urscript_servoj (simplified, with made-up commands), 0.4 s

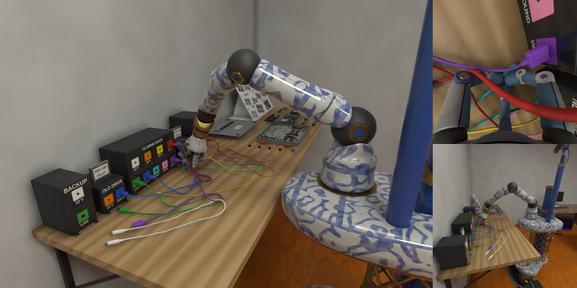R joints -18 56 -43 92 72 41 -9, 645 -69 6, 35 6 -93, 59 -79 17, 4, tips 0 -11 132, 7 4 130, -8 6 132. Torso joints 496. Base. Camera 41 841 494, 43 -83 -34, -89 -45 -4
servoj([-0.3146, 0.9830, -0.7437, 1.6045, 1.2602, 0.7191, -0.1516])
rq_move(248)
set_thumb([0.000, -0.011, 0.132])
set_index([0.007, 0.004, 0.130])
set_middle([-0.008, 0.006, 0.132])
set_torso([0.496])
set_base([0.000, 0.000, 0.0000])

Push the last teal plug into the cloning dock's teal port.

servoj([-0.3091, 0.9205, -0.7683, 1.6512, 1.2265, 0.7415, -0.1700])
rq_move(255)
set_thumb([0.000, -0.009, 0.131])
set_middle([-0.005, 0.003, 0.129])
set_base([0.000, 0.000, 0.0002])
